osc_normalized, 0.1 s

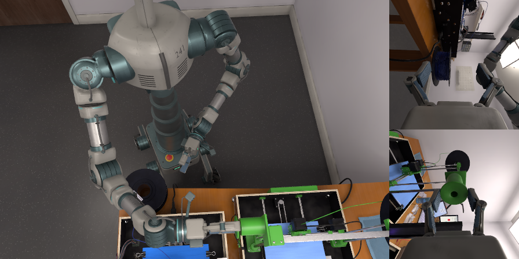R 631 4 1143, 34 94 0, 2 0 100, 59. L 316 -44 815, 68 -73 0, 0 0 100, 96. Base. Camera 676 -129 2009, -39 16 -91, 39 92 -1

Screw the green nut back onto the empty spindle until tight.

[0.003, 0.012, 0.001, 0.000, 0.000, 0.000, -0.07, 0.000, 0.000, 0.000, 0.000, 0.000, 0.000, -0.99, 0.000, 0.000, 0.000]
